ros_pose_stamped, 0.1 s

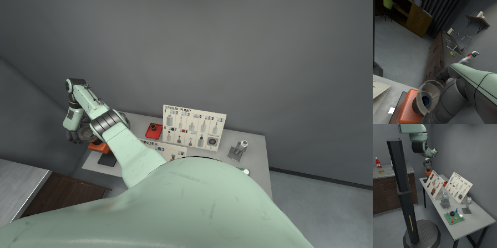R 349 623 298, 0 0 -100, -96 29 0, 102, tips 19 -4 149, 31 117 150, 9 117 150, -14 48 79. Base. Head 12 57. Camera 98 14 961, 53 11 -84, 20 -98 0
pose: {position: {x: 0.3494, y: 0.6226, z: 0.2985}, orientation: {x: -0.594, y: 0.804, z: 0.002, w: 0.001}}
gripper: {position: 0.1019}
thumb: {thumb_x: 0.0193, thumb_y: -0.0041, thumb_z: 0.1488}
index: {index_x: 0.0306, index_y: 0.1170, index_z: 0.1502}
middle: {middle_x: 0.0086, middle_y: 0.1169, middle_z: 0.1499}
ring: {ring_x: -0.0137, ring_y: 0.0482, ring_z: 0.0793}
base: {forward: 0.0000, left: 0.0000, turn_left: 0.000}
head: {pan: 0.201, tilt: 1.000}

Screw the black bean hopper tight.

pose: {position: {x: 0.3493, y: 0.6224, z: 0.2980}, orientation: {x: -0.589, y: 0.808, z: 0.002, w: 0.000}}
gripper: {position: 0.0952}
thumb: {thumb_x: 0.0193, thumb_y: 0.0004, thumb_z: 0.1488}
index: {index_x: 0.0306, index_y: 0.1125, index_z: 0.1502}
middle: {middle_x: 0.0086, middle_y: 0.1119, middle_z: 0.1499}
ring: {ring_x: -0.0137, ring_y: 0.0481, ring_z: 0.0787}
base: {forward: 0.0001, left: 0.0000, turn_left: 0.000}
head: {pan: 0.200, tilt: 0.998}
